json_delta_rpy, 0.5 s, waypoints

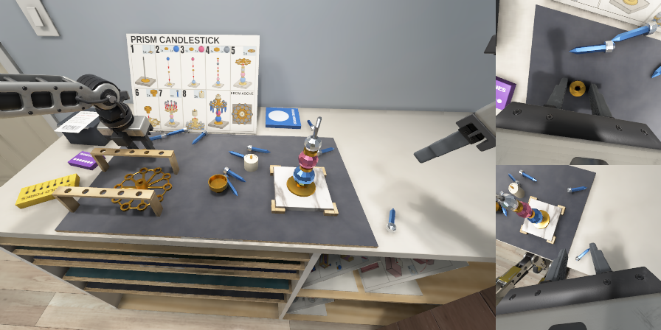R 408 -296 190, 36 23 -90, 52 -85 0, 42. L 573 342 23, 26 0 -97, 0 -100 0, 41. Base. Head 3 44. Camera 122 5 413, 72 4 -69, 6 -100 0

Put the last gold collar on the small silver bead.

{"right": {"position": {"x": 0.2, "y": 0.2, "z": 0.0}}, "left": {"position": {"x": -0.4, "y": -5.1, "z": 26.5}, "rotation": {"roll": 0.0, "pitch": 0.0, "yaw": -0.3}, "grip": 0.18}}
